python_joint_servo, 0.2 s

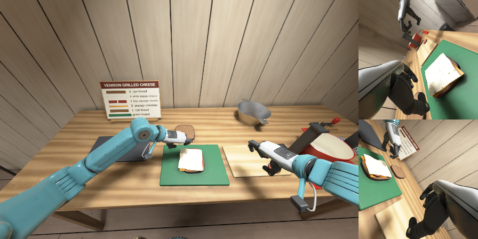R joints 32 79 -44 143 30 -49 43, 413 -241 152, 32 0 -95, 82 50 28, 34, tips 15 13 110, 15 81 111, 6 44 74. L joints 39 30 -43 110 54 -61 -29, 481 53 90, 32 -12 -94, -24 95 -20, 19, tips 17 -23 106, 17 -70 108, 6 -43 74. Torso joints 348. Base. Camera 138 12 553, 75 10 -66, 14 -99 0
right.servo_j([0.563, 1.373, -0.761, 2.494, 0.517, -0.859, 0.748])
right.gripper.move(0.034)
right.move_thumb(0.015, 0.013, 0.110)
right.move_index(0.015, 0.081, 0.111)
right.move_middle(0.006, 0.044, 0.074)
left.servo_j([0.682, 0.518, -0.744, 1.915, 0.943, -1.062, -0.513])
left.gripper.move(0.019)
left.move_thumb(0.017, -0.023, 0.106)
left.move_index(0.017, -0.070, 0.108)
left.move_middle(0.006, -0.043, 0.074)
torso.move(0.348)
base.move(0.000, 0.000, 0.000)

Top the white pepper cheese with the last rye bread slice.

right.move_thumb(0.015, 0.014, 0.109)
left.servo_j([0.675, 0.481, -0.724, 1.886, 0.792, -1.066, -0.373])
left.move_index(0.017, -0.071, 0.108)
left.move_middle(0.006, -0.044, 0.074)
